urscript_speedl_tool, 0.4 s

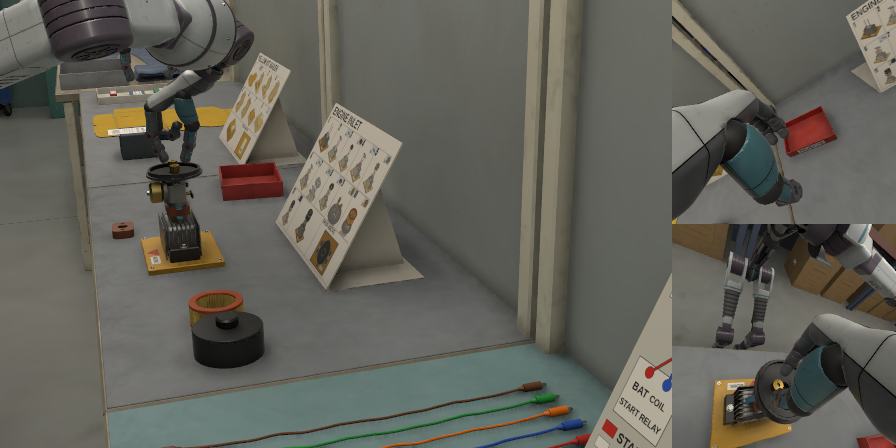R -330 408 1702, 0 100 -3, -97 1 25, 11, tips 21 36 154, 23 80 154, 9 54 93. L -460 314 2150, 0 100 0, -95 0 -31, 70, tips 21 -13 153, 34 -103 155, 9 -103 154. Base. Camera 628, -1 31 95, 100 3 0

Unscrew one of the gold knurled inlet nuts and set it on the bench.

speedl(in_tool([0.001, -0.001, 0.032, -0.01, 0.01, 2.07]), a=5) # right
rq_move(242) # right
set_thumb([0.000, 0.015, 0.000]) # right
set_index([0.000, -0.005, 0.002]) # right
set_middle([0.000, 0.000, 0.000]) # right
speedl(in_tool([0.000, 0.000, 0.000, 0.00, 0.00, 0.00]), a=5) # left
rq_move(104) # left
set_thumb([0.000, 0.000, 0.000]) # left
set_index([0.000, 0.000, 0.000]) # left
set_middle([0.000, 0.000, 0.000]) # left
set_base([0.000, 0.000, 0.000])
